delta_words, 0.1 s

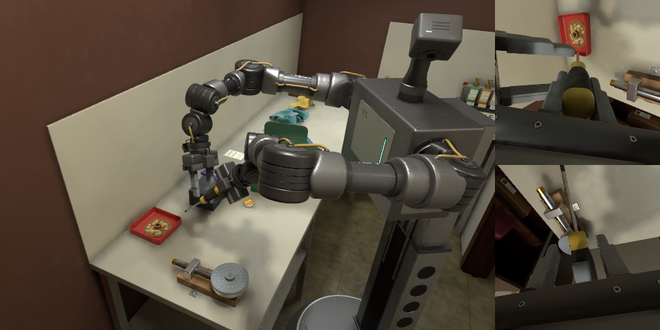R -120 657 887, 9 92 -38, 63 24 74, 50. L -92 654 863, -64 71 31, 45 67 -60, 29. Base. Camera 908, 1 53 85, 100 -3 0

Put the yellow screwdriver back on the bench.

R right 2 down 18 near 7 close 40 L right 1 down 1 tipaway 0 close 29 B500500500
